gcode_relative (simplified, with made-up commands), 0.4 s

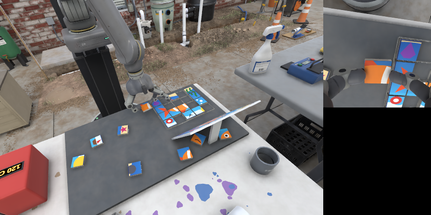R 516 109 66, 0 5 -100, -3 100 5, 39, tips 0 -32 158, 30 115 165, 0 31 160, -30 115 165. Base. Camera 1075 -62 590, -66 30 -69, 48 87 -8

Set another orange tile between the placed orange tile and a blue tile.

G91 G1 X12.7 Y104.1 Z-8.5 A0.4 B0.0 C-2.5 S24.1
